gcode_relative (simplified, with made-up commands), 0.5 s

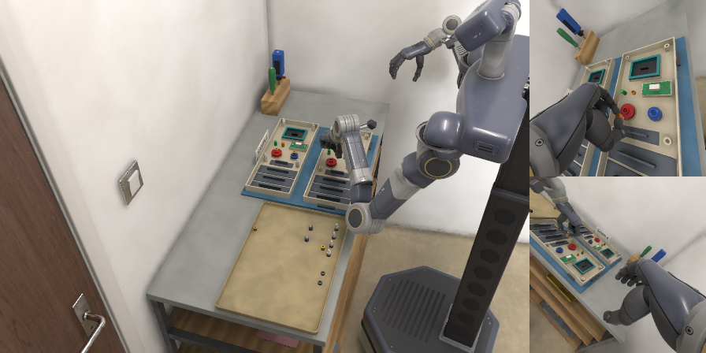R 353 -387 231, 11 22 -97, 84 50 21, 66, tips 14 6 125, 21 87 126, 4 87 125, -12 88 122, -28 89 109. L 461 -20 80, -1 1 -100, -72 69 1, 1, tips 17 -35 106, 19 -56 108, 7 -45 63, -10 -43 56, -22 -41 51. Base. Camera -84 1281 1228, 41 -63 -66, -86 -51 -5

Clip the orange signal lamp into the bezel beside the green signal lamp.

T1 G91 G1 X0.0 Y0.0 Z0.0 A0.0 B0.0 C0.0 S66.2
T2 G91 G1 X24.7 Y-69.9 Z-40.4 A0.2 B-0.1 C-4.1 S0.0
